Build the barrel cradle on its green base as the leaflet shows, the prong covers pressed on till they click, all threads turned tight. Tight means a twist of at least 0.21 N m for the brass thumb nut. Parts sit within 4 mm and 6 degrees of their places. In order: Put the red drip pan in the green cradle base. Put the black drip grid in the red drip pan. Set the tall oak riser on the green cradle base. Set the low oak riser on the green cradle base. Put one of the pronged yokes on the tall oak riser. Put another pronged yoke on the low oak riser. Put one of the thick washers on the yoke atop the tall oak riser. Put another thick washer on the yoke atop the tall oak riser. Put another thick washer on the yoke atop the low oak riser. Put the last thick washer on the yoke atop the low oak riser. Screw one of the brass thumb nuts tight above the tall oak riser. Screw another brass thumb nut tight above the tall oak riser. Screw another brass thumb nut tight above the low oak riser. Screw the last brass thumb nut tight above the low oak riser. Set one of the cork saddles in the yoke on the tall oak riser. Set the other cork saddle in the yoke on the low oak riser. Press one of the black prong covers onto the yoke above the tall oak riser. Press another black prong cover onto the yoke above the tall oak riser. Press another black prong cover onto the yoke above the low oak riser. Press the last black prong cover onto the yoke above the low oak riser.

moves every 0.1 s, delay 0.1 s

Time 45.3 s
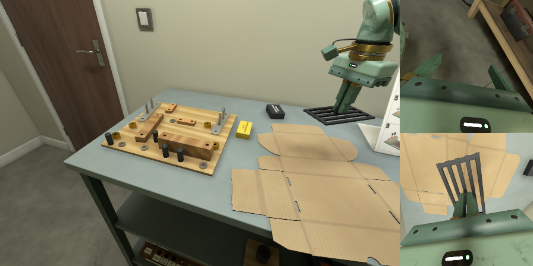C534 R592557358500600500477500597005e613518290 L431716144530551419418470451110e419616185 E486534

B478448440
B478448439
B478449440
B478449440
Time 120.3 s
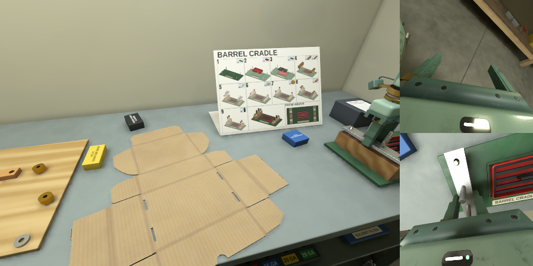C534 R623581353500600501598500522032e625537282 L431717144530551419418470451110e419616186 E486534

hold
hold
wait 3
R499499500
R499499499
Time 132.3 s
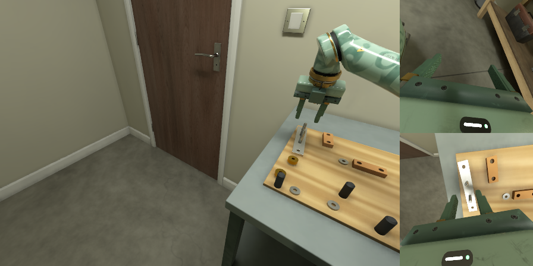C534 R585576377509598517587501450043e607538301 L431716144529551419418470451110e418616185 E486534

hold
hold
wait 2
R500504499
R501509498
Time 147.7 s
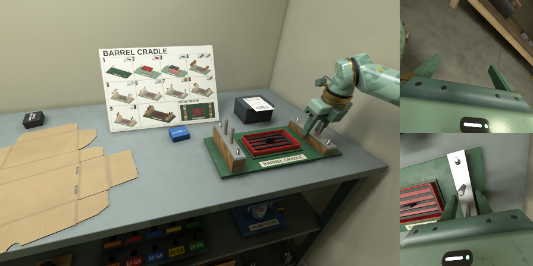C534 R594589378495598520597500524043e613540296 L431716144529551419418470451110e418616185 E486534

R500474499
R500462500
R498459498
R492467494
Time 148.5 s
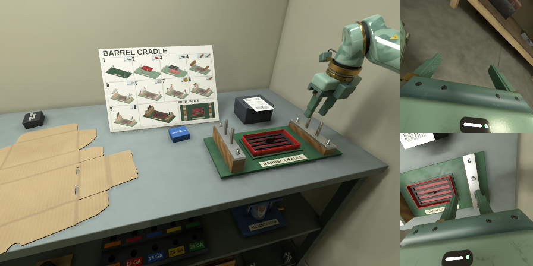C534 R584569372496598519597500524043e612532295 L431716144529551419418470451110e418616185 E486534

R441500464497500500500
R438501463497500500500e491495507
R438500463497500500500e486493510
R438500463
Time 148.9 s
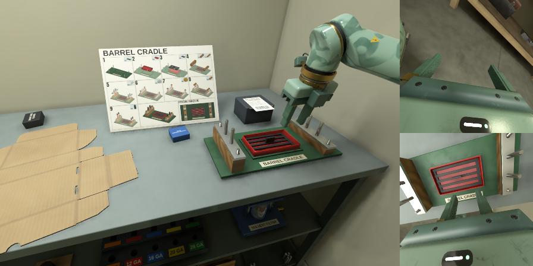C534 R559569357496599515597500524043e609530298 L431716144529551419418470451110e418616185 E486534

R438500463497499500500
R438501463
R438500464497500500500
R438500463497500500500
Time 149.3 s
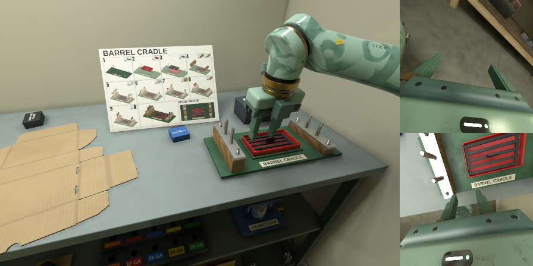C534 R533569342497599513597500524043e597528306 L431716144529551419418470451110e418616185 E486534

R438500463497500500500
R438500463497500500500
R438500464497500500500
R437500464
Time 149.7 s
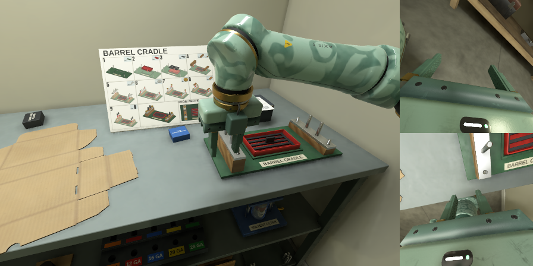C534 R507569327498600509597500524043e576526313 L431716144529551419418470451110e418616185 E486534

R438500464498500500500
R438500463497500500500
R438500463
R438501463498499501500
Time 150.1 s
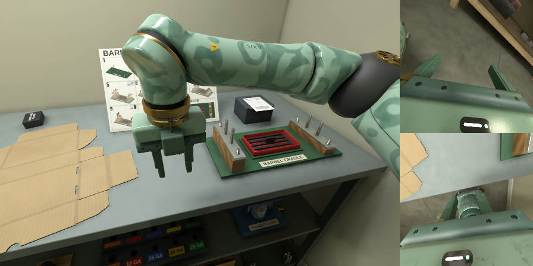C534 R481569311499600505597499524043e550525314 L431716144529551419418470451110e418616185 E486534

R439500464497499501500
R438500464497500501500
R440500465498500500500
R446500468498500500500
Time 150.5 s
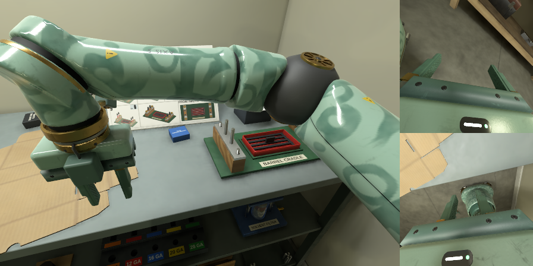C534 R456570296500600502597500525043e524525305 L431716144529551419418470451110e418616185 E486534

R456500474
R470499482
R482499490
R492500496
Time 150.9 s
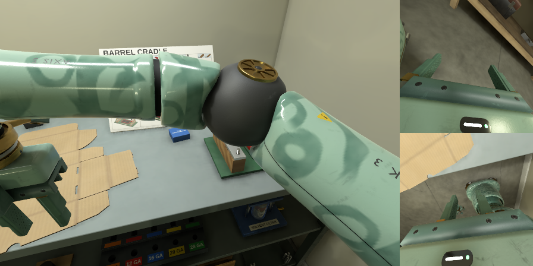C534 R440570287501600500597499525043e510524295 L431716144530551419418470451110e419616185 E486534

hold
hold
R500499500
hold
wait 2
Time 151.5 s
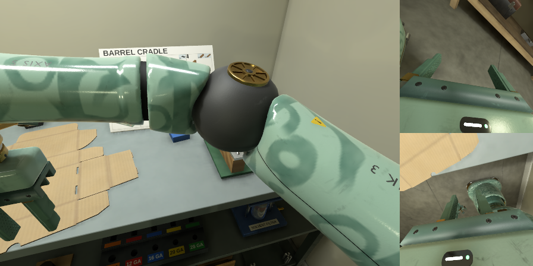C534 R439570286500600500597500525043e510525295 L431716144530551419418470451110e418616185 E486534

hold
R501499501 B500501500
B501505500
R500500500 B503513500
B505521500
B507529499
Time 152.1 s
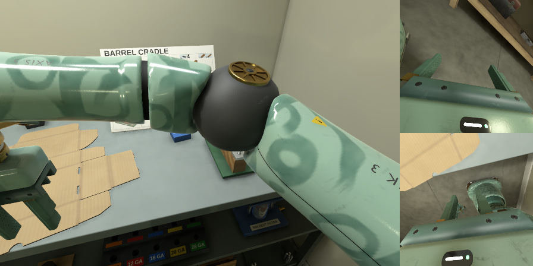C534 R439570287499600500597501525043e508525295 L430716144529551419418469451110e417616185 E486534

B508535499
B510542499
B511548500
B512553500
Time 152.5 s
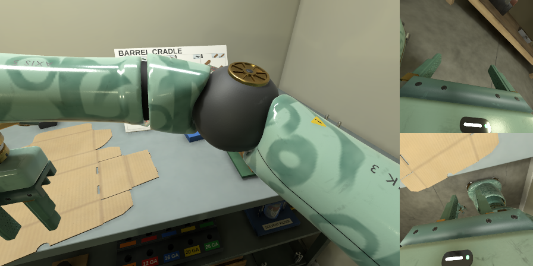C534 R439570287500600500597500525043e507525295 L430716144529551419418469451110e415616185 E486534

B513557499
B514561499
B515564499
B515565499
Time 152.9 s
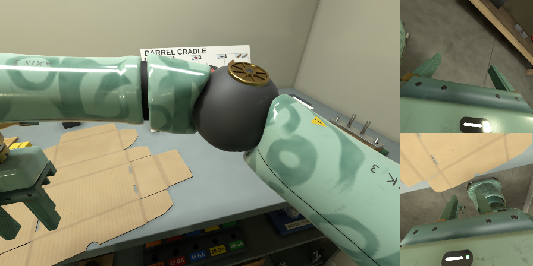C534 R439570287500600500597500525043e506525295 L431716144529551419418470451110e415616185 E486534

B516566499
B515566499
B515564499
B515563499
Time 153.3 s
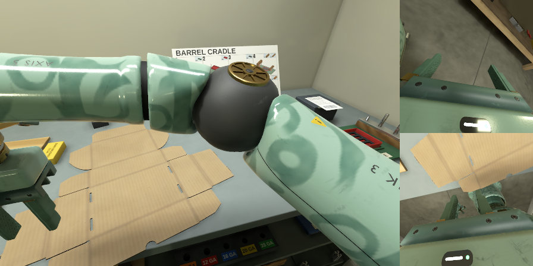C534 R439570287500600500597500525043e507525295 L431716144530551419418470451110e415616185 E486534

B514560499
B513557499
B512551499
B511546500
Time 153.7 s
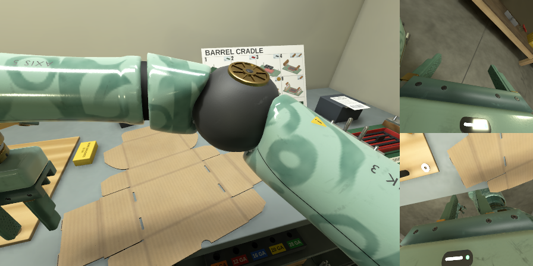C534 R439570287500600500597500525043e508525295 L431716144530551419418470451110e416616185 E486534

R501499500 B509540500
B507533500
B506526499
B504518499
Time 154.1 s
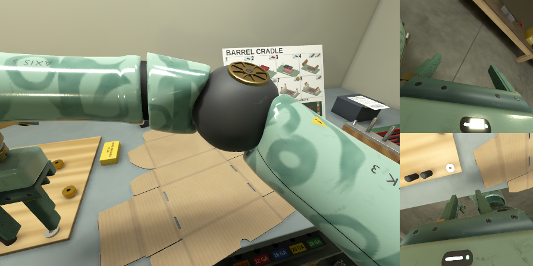C534 R439570287500600500597500525043e509525295 L431716144530551419418470451110e418616185 E486534

B502511500
hold
hold
hold
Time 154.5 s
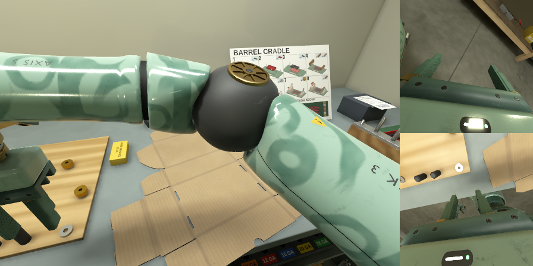C534 R439570287500600500597500525043e510525295 L431716144530551419418470451110e419616185 E486534

hold
hold
R497499507500500500492
R493500515
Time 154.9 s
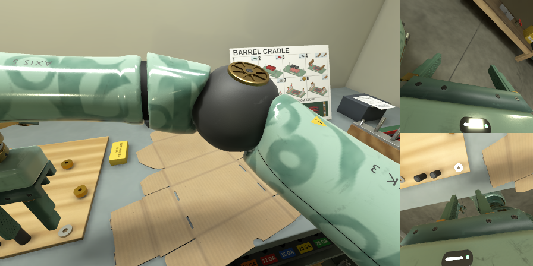C534 R439570287500600500597500525043e510525295 L431716144530551419418470451110e419616185 E486534

R491503519e492496492
R494503513e496495494
R498501506e499495497
Re500497499
